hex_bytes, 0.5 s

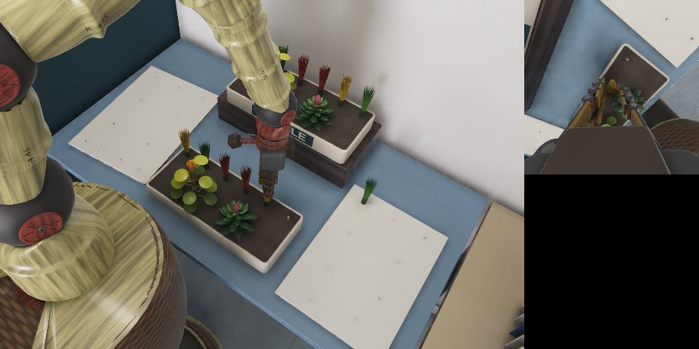R 45 906 608, 0 100 1, 3 1 -100, 27. Base. Camera 1053, 3 82 58, 100 -3 0

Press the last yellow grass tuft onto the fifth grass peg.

8098067FB800800800FE7800800800
